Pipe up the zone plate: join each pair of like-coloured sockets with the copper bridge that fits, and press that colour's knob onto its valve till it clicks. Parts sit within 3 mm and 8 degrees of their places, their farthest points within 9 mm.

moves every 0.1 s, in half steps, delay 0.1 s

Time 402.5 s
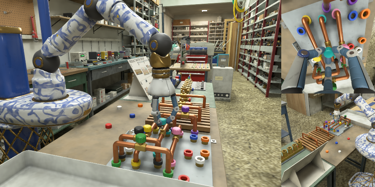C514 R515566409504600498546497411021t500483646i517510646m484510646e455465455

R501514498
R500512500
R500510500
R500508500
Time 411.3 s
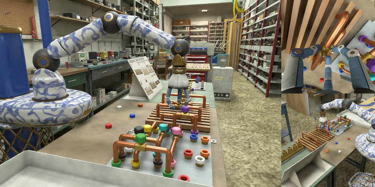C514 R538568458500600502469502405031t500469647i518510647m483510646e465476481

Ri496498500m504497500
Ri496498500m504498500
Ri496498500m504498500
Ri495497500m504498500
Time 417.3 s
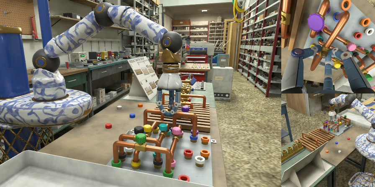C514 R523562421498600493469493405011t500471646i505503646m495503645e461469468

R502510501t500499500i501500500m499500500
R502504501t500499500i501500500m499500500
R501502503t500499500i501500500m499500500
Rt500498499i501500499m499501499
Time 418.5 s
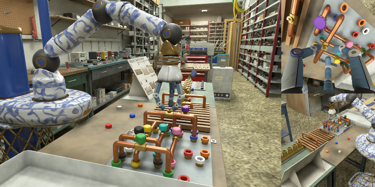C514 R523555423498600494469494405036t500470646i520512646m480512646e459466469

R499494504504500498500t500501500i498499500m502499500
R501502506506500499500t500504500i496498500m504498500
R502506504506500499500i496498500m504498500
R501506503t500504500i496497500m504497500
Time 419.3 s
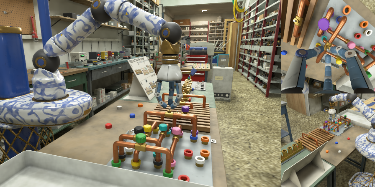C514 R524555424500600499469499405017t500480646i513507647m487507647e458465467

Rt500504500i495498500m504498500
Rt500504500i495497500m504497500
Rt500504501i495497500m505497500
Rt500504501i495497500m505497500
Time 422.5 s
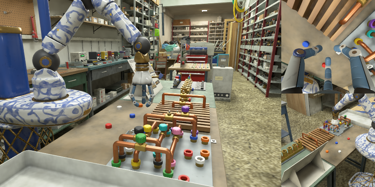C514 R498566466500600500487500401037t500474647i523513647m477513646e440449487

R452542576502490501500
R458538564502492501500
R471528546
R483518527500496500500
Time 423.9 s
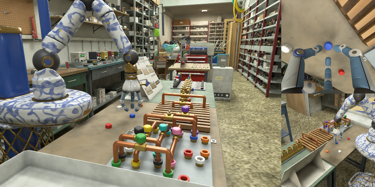C514 R486579486500600500496500400037t500474647i523513647m477513646e437449495

R500540500
R500532500
R500520500t500503500i497498500m502499500
R500510500t500505500i495497500m504498500
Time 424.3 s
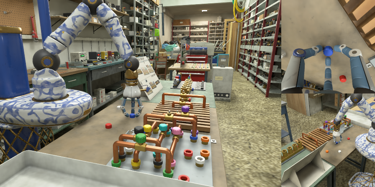C514 R486586486500600500496500400036t500474647i522513647m477513646e443454495

R500506500t500505500m504498500
Rt500505500i495497500m504497500
Rt500505500i495497500m504497500
Rt500505500i495497500m504497500
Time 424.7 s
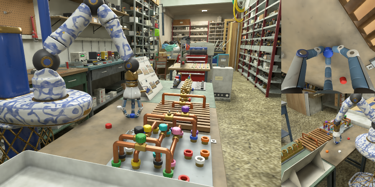C514 R486587486500600500496500400025t500480647i517510647m482511647e444454495

Rt500502499i498498499m502499499
Rt500507496i491495495m509495495
Rt500512493i484491490m516491491
Rt500515492i481489488m519489489
Ri482489489
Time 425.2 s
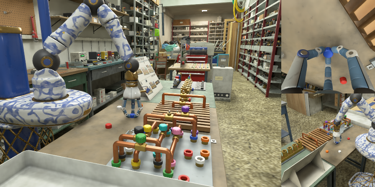C514 R486587486500600500496500400021t500482646i515509646m483510646e444454495

hold
Rt500514494
R500498500
R500488500
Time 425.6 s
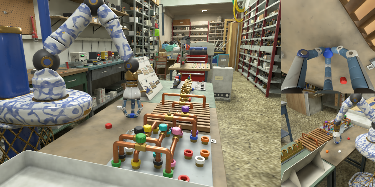C514 R486587486500600500496500400021t500482646i515509646m483509646e444454495

R500476500
R501460496
R504448491
R512438479
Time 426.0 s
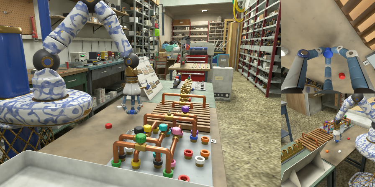C514 R486579485500600500496500400021t500482646i515509646m483509646e439450495

R519432465
R532432447
R542436432
R549444422
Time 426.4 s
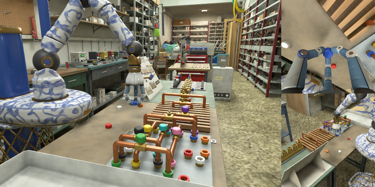C514 R491567477500600501496501400021t500482646i515509646m483509646e434446491

R551454416
R554464411
R555470409498500499500
R557474408
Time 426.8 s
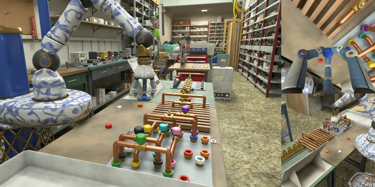C514 R503557458500600501496501400021t500482646i515509646m483509646e439447484

R557476408
R557478408
R557478411
R551482419498500499500
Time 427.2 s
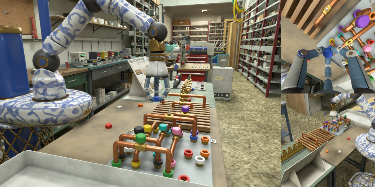C514 R516552436500600501496501400021t500482646i515509646m483509646e450456473

R543490430t500514493i483489491
R530498450
R519504469
R507504486
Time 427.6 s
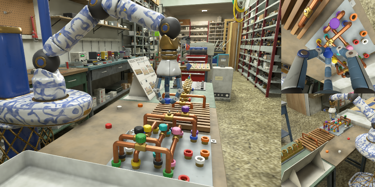C514 R523551425500600500496500400021t500482646i515509646m483510646e456462467

R502500497
hold
hold
hold
hold
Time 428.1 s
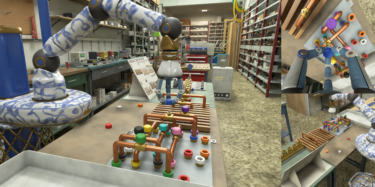C514 R523551424500600500496500400021t500482646i515509646m483510646e457463465

hold
R502502501497500501500
R504508505496500502500
R504520508495500504500
R504530508495500504500
R502528504496500502500
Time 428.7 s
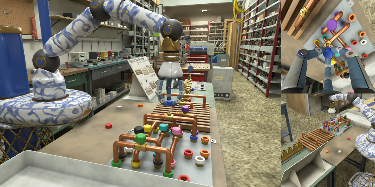C514 R524553425499600498496498400021t500482646i515509646m483510646e458465467

R500522500
R501516498
R500512500
R500510500
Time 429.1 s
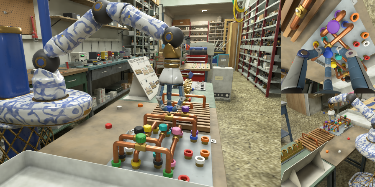C514 R524558425498600496496496400021t500482646i515509646m483510646e460467467

R498508499
hold
R500502500
hold
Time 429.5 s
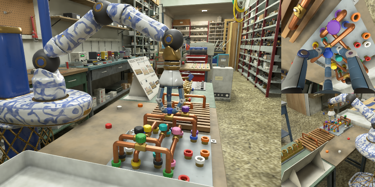C514 R524560425498600496496496400021t500482646i515509646m483510646e460467467

hold
Rt500511495i487491493m514492493
R498500499t500504499i495497498m505497498
Rt500499500i501500500m499500500
Rt500499500i501501500m499501500
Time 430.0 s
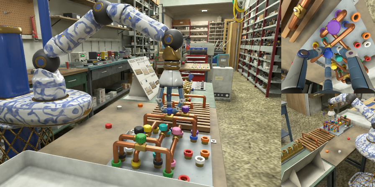C514 R524560425498600496496496400022t500482647i516509647m483510646e460467467

Rt500498500i501501500m499501500
Ri502501500m498501500
Rt500494500i506503500m495503500
hold
Rm498501500
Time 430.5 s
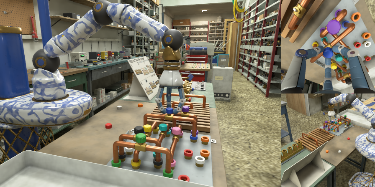C514 R524560425498600496496496400034t500475647i521512647m478513646e460467467

hold
R500498500t500503500i497498500m502499500
R500484500t500505500i495497500m504498500
R499470502t500505500
R498470499t500505500i495497500m504498500
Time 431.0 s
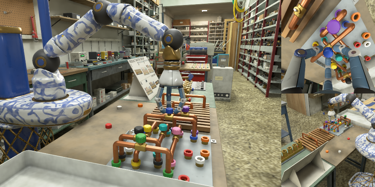C514 R524559425498600496496496400032t500477647i520512647m479512646e460467467

R497480498t500505500i495497500m504498500
R499492497t500505500i495497500m504498500
Rt500505500i495497500m504498500
Rt500505500i495497499m504498500
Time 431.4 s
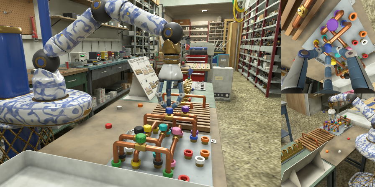C514 R524555425498600496496496400018t500484647i514508647m484509646e458465467

Rt500505500i495497499m504497500
Rt500505500i495497500m504497500
Rt500505500m504497500
Rt500505500i496497500m504498500
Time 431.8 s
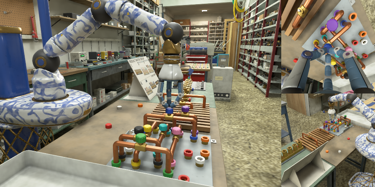C514 R524555425498600496496496400007t500490647i509505647m488507647e458465467

Rt500505500i496497500m505498500
Rm505498500
R500502500m505497500
R500506500t500505498i494496497m504497498
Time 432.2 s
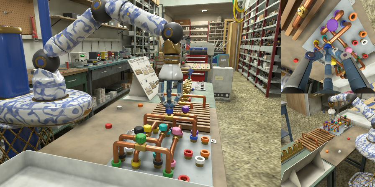C514 R524555425498600496496496400000t500493648i507504648m492505648e458465467

R498510499i493496496m504497497
R498516496i494496496
R496524495t500509495i489493493m510494494
R496532495t500521486i474484479m525485481e511514505
